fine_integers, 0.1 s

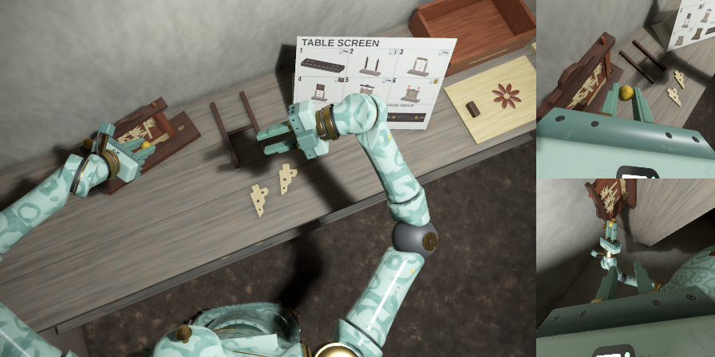R 546 -155 388, -4 91 -40, -58 -35 -74, 30. L 614 140 258, 52 -45 -72, -65 -76 0, 24. Base. Camera 243 -131 1212, 26 -2 -96, -10 -99 0
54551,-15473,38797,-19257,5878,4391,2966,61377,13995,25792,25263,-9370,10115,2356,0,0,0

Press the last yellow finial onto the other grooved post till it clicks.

54550,-15513,38803,-19251,5875,4397,2966,66690,14085,27323,26768,-6789,10815,0,-9,5,1
